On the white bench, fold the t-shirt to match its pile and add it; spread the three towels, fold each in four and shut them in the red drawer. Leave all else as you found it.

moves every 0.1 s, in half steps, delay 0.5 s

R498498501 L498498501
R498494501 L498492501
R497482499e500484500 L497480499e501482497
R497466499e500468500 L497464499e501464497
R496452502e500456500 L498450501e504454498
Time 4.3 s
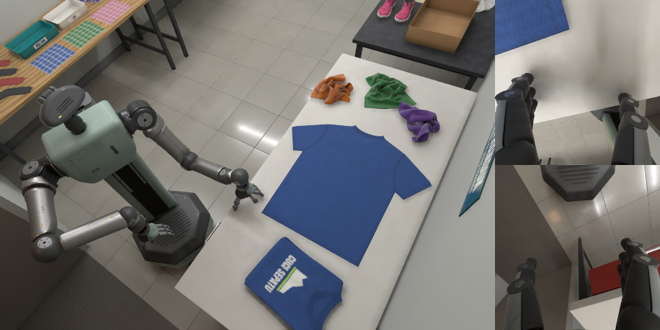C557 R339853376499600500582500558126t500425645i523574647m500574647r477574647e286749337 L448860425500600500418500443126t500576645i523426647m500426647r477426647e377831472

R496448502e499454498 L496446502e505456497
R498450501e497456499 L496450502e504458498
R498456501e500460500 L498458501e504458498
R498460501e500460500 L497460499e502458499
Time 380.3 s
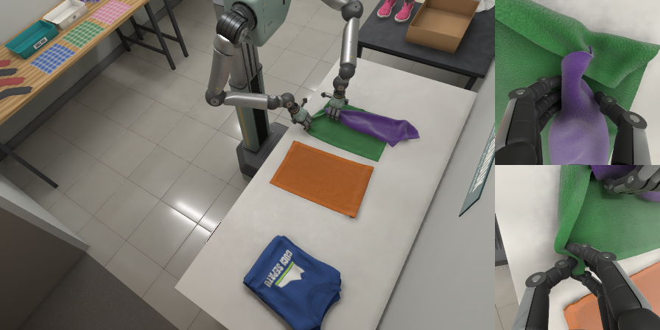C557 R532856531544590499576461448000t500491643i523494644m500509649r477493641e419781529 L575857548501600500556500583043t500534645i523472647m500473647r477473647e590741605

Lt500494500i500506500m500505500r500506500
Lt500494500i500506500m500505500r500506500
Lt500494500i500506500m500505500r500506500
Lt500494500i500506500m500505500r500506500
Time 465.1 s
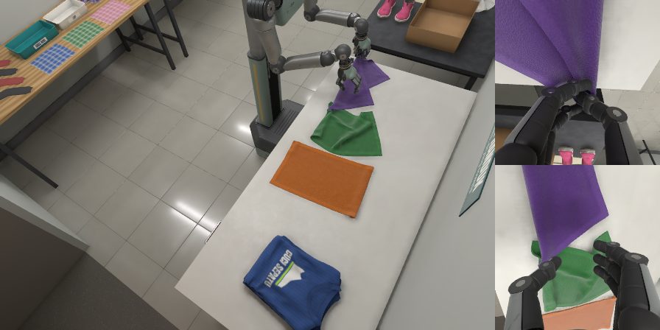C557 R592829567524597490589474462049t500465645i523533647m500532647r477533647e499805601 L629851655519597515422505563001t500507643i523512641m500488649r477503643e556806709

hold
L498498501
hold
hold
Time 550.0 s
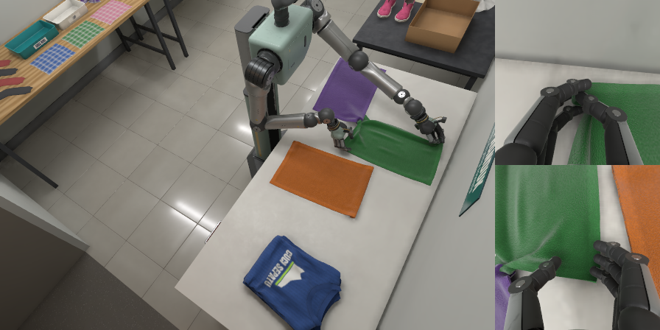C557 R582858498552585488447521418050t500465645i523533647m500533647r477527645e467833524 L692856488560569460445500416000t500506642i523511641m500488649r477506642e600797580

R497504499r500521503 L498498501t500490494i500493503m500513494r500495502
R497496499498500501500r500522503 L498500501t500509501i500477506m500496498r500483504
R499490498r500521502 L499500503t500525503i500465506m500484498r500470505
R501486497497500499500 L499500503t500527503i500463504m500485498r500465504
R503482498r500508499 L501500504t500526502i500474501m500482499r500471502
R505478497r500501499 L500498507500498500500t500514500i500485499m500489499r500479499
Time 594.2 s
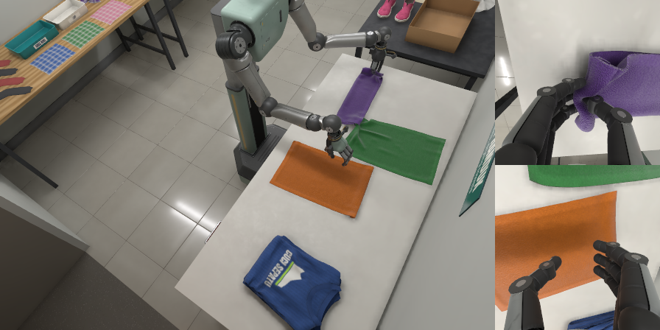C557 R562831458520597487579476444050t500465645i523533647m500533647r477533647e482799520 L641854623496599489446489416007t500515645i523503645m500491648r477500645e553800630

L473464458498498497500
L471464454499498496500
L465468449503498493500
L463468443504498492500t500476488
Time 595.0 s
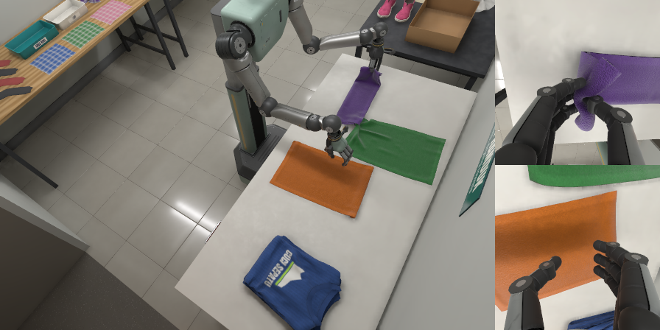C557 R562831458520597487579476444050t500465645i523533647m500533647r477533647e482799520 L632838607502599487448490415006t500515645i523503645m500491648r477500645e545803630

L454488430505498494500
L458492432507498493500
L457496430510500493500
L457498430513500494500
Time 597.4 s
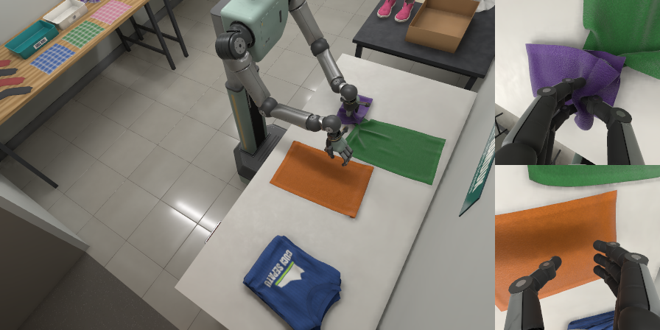C557 R562831458520597487579476444050t500465645i523533647m500533647r477533647e482799520 L595850544524591535456542421006t500513644i523503645m500489649r477499645e555793610

L498498501
Lt500479489m500519491
L498498501498500501500t500488494i500498499m500509495r500499499
L498498501497500502500t500507500i500483502m500492498r500481502
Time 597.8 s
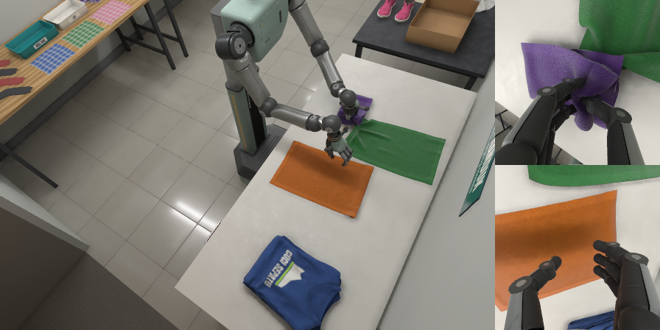C557 R562831458520597487579476444050t500465645i523533647m500533647r477533647e482799520 L595852544524590537456544421006t500513644i523503645m500489649r477499645e555793608

L498498501495500503500t500520501i500471502m500485498r500476501
L498496501494500502500t500524502i500472502m500485498r500471501
L497496499494498502500t500522501i500480500m500482499r500479500
L495498496493498505500t500511501i500486500m500489500r500488500
L494498495493500505500t500503500m500494500r500496500
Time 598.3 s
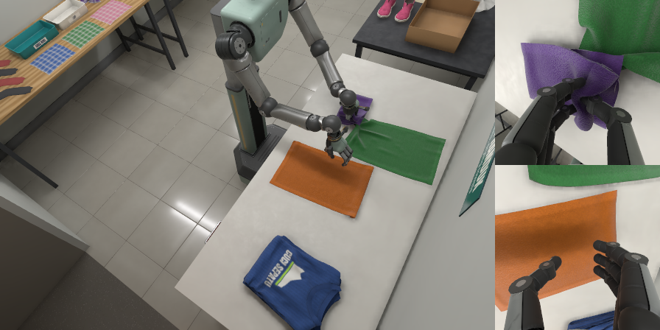C557 R562831458520597487579476444050t500465645i523533647m500533647r477533647e482799520 L594852543524590536456543421007t500513643i523501645m500488649r477497646e555793608

L495498493495500503500i500495500
L495498493494500502500
L495498493494498502500
L493498493492498503500
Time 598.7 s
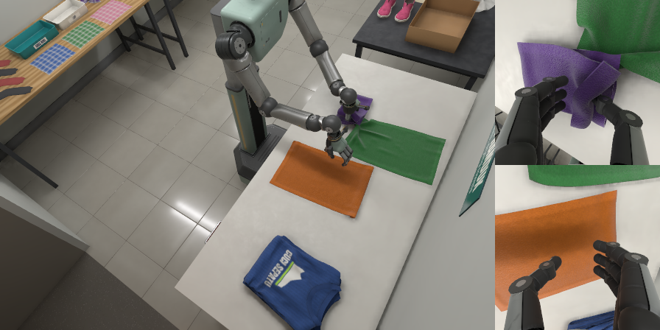C557 R562831458520597487579476444050t500465645i523533647m500533647r477533647e482799520 L594852543521593532456538419049t500535645i523472647m500469647r477467647e553794609

L493498490492500503500
L491498487492498503500
L488500482492496503500
L484502477491496501500
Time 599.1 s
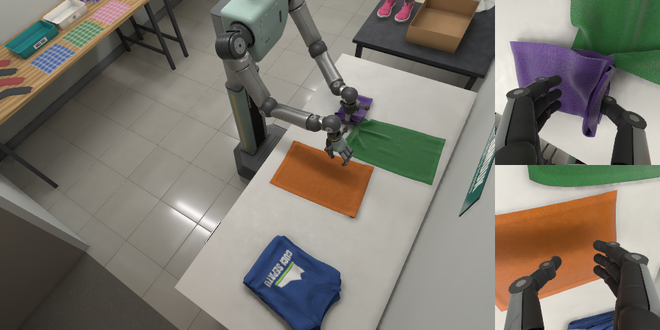C557 R562831458520597487579476444050t500465645i523533647m500533647r477533647e482799520 L593852541519594528455534417050t500535645i523467647m500467647r477467647e552795609

L482502474491496501500
L482502474491496501500
L482502474491496501500
L484502477491496501500
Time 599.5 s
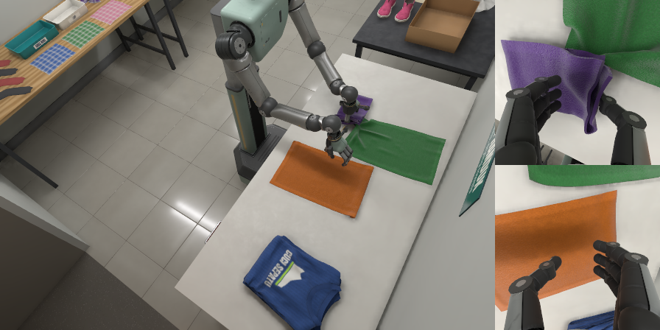C557 R562831458520597487579476444050t500465645i523533647m500533647r477533647e482799520 L591852537516596523456528415050t500535645i523467647m500467647r477467647e550795608

L488500482491498501500
L491492487492500498500
L492482491493500493500
L493470493495502489500
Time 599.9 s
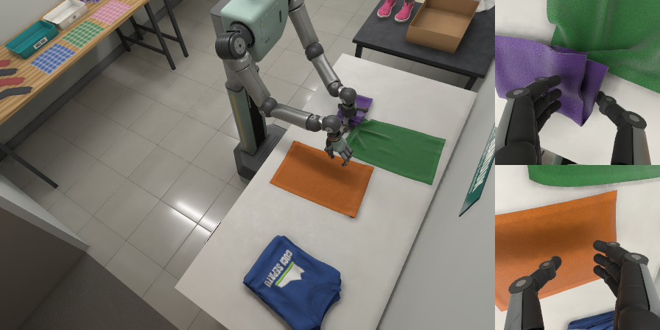C557 R562831458520597487579476444050t500465645i523533647m500533647r477533647e482799520 L588853532515597517458522412050t500535645i523467647m500467647r477467647e546795605

L493464497495502489500
L497460502493502490500
L502462511493502493500
L509460520491502494500
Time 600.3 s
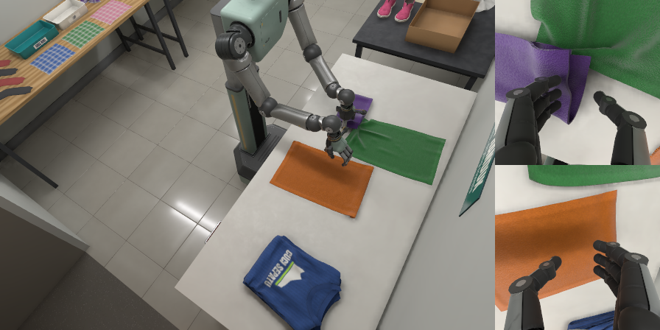C557 R562831458520597487579476444050t500465645i523533647m500533647r477533647e482799520 L585851527516598511460517410050t500535645i523467647m500467647r477467647e545796605

L514460534492502496500
L518462544492500496500
L520468547492500496500
L520480547492502496500
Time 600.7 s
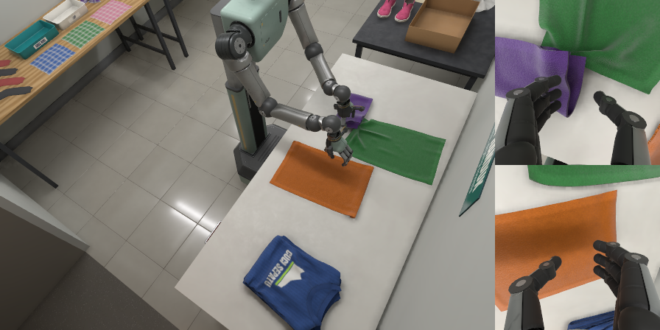C557 R562831458520597487579476444050t500465645i523533647m500533647r477533647e482799520 L585843527524597506459516410050t500535645i523467647m500467647r477467647e549796609

L520488547493502497500
L518496548494502502500
L518498548496504505500
L518500551496504505500e464518532
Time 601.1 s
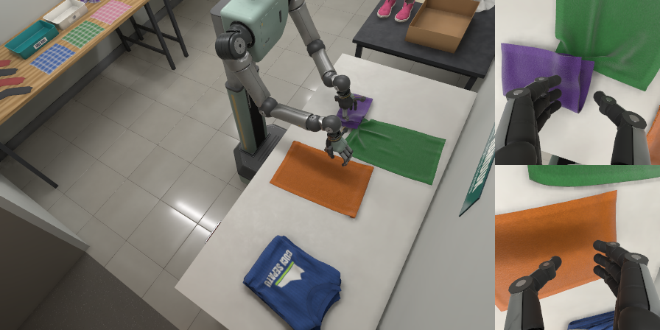C557 R562831458520597487579476444050t500465645i523533647m500533647r477533647e482799520 L589836535527596500459512409050t500535645i523467647m500467647r477467647e552798619

L518500551495504503500e461518529
L517500554495504503500e463514528
L518500555496504505500e465512524
L517502556496504505500
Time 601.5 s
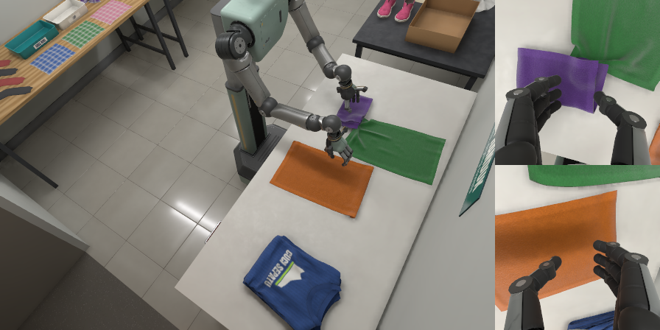C557 R562831458520597487579476444050t500465645i523533647m500533647r477533647e482799520 L593834544527596495458507410050t500535645i523467647m500467647r477467647e549801629

L517502554495504503500
L510500532
hold
L498498501
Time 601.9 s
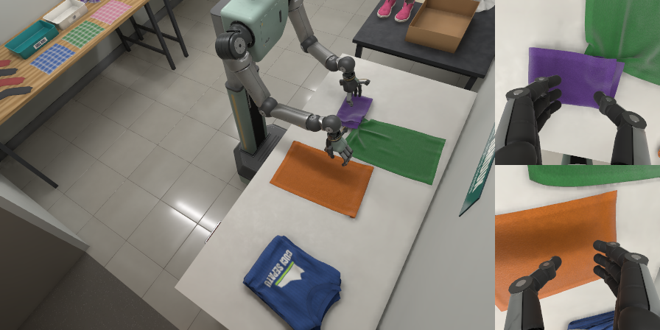C557 R562831458520597487579476444050t500465645i523533647m500533647r477533647e482799520 L598835556523597491454502411050t500535645i523467647m500467647r477467647e541804636

hold
R499498503
R507500514 L497500499501500502500
R518502526 L495500496502500503500
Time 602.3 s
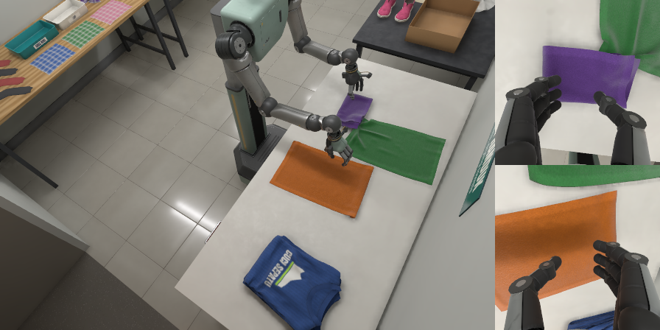C557 R562831458520597487579476444050t500465645i523533647m500533647r477533647e482799520 L600835564521597488452499412050t500535645i523467647m500467647r477467647e535806638

R525506534 L495502493502500503500
R528508537 L495502493502500503500
R530510540499500498500 L493504493502500503500
R532510543 L493506493503500505500
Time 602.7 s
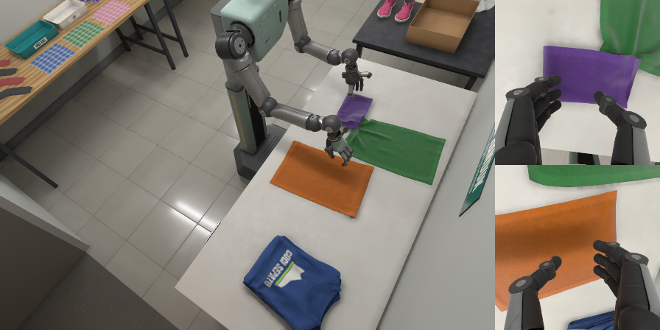C557 R562831459520597487579476444050t500465645i523533647m500533647r477533647e482799520 L600835564521597488452500412050t500535645i523467647m500467647r477467647e536806638

R532512543 L493510493503500505500
R535516544 L493512493503500505500
R534520542499498498500 L494512492502500506500
R532522543 L493514490502502506500
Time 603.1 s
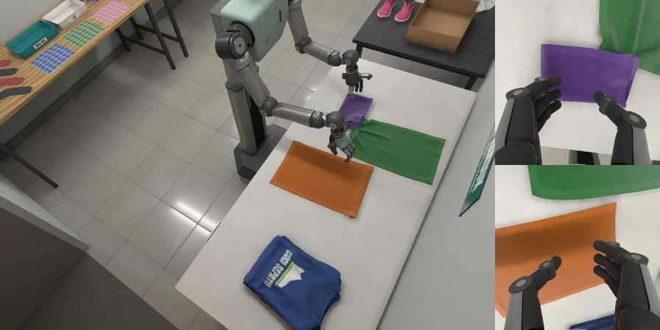C557 R568833465520597487579476444050t500465645i523533647m500533647r477533647e483799521 L599836562518598490452500412050t500535645i523467647m500467647r477467647e537805636

R529524543 L492516491503502505500
R526524538 L493518493503500505500
R524526535499500498500 L493518493505500507500
R521526531 L493520493505500507500
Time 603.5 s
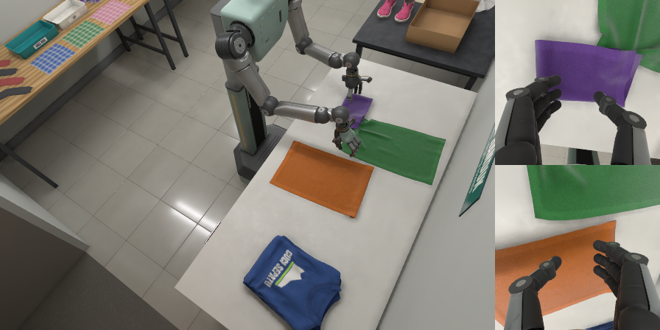C557 R576837475520597486579475444050t500465645i523533647m500533647r477533647e484798521 L598839560515599493452500412050t500535645i523467647m500467647r477467647e537805633

R519528528 L494522492503500505500
R515528526 L495520493502500503500
R511530524 L494522495
R511530519 L495524496501500502500
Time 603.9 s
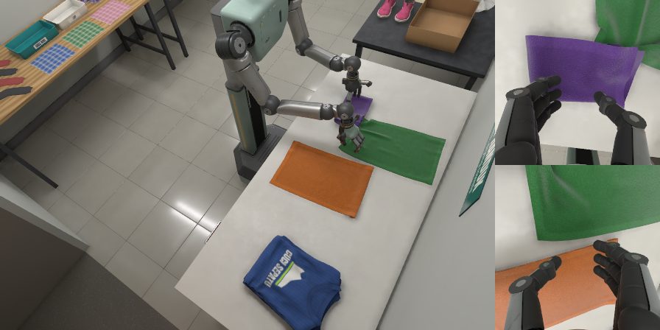C557 R582842483521597486580475445050t500465645i523533647m500533647r477533647e486798522 L596843558510599495452500412050t500535645i523467647m500467647r477467647e537805629

R509530516 L495524496501500504500
R506528513 L497522495501500504500
R504524509 L495520496
R503518508 L496516498501500502500
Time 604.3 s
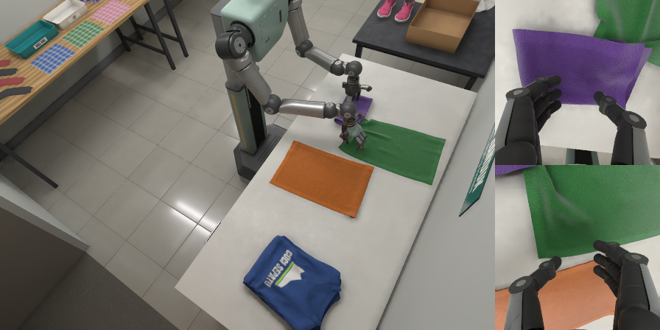C557 R586849489521597485580474445050t500465645i523533647m500533647r477533647e487797523 L596847557506600497452501412050t500535645i523467647m500467647r477467647e536805627

R501510504
L498500501
R498498501
hold
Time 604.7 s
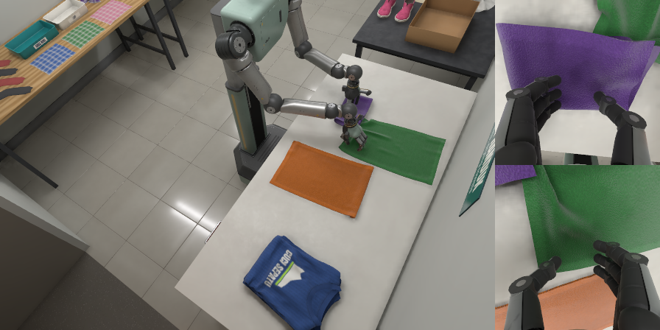C557 R588857492521597485580474445050t500465645i523533647m500533647r477533647e488797523 L595854555503600498452500412050t500535645i523467647m500467647r477467647e535805624

hold
L498500501
R498500501
R498502501 L498500501
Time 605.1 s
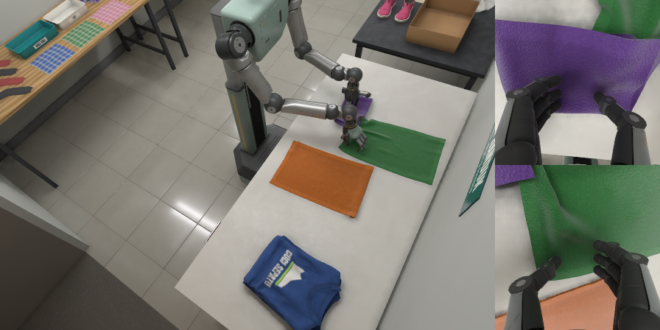C557 R589858493521597485580474445050t500465645i523533647m500533647r477533647e489797523 L594855555503600498452500412050t500535645i523467647m500467647r477467647e534805624

R500502500
R500502500
L498500501
hold
hold
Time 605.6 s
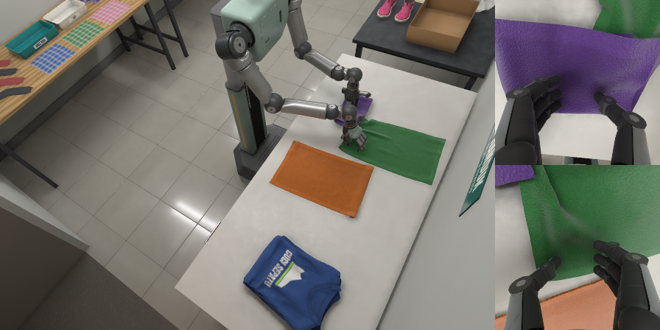C557 R589859493521597485580474445050t500465645i523533647m500533647r477533647e489797523 L594855555503600498452500412050t500535645i523467647m500467647r477467647e534805624

hold
L500500500
R498502501t500499500 L500504500
hold
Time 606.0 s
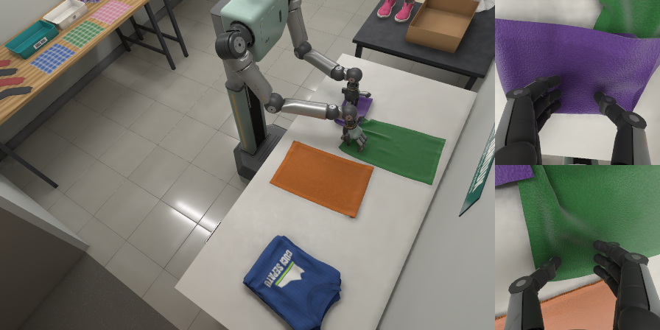C557 R589859493521597485580474445050t500466645i523533647m500533647r477533647e489796523 L594855555503600498452500412050t500535645i523467647m500467647r477467647e534805624

L497502499
L497502499
L498504501
hold
R500502500
hold
